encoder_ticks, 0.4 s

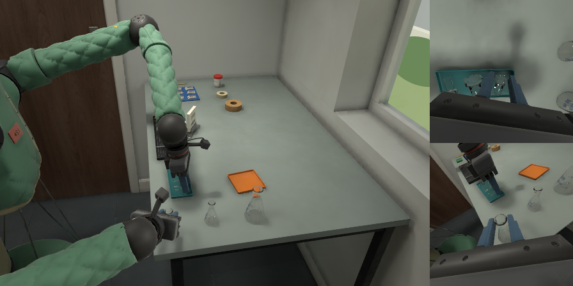R joints 68 101 -77 130 137 -35 -61, 555 -419 71, 43 75 -50, 87 -50 0, 27. L joints 108 3 -108 101 95 -68 78, 641 -256 27, 16 -5 -99, -32 -95 0, 31. Torso joints 467. Camera 470 -1073 712, 26 80 -53, 96 -29 2
2817,3193,1169,3523,3605,1652,1357,27,3280,2082,819,3202,3127,1275,2936,31,467

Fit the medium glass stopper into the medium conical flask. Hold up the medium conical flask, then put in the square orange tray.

2818,3194,1171,3524,3603,1653,1358,0,3281,2083,822,3203,3127,1274,2933,0,467
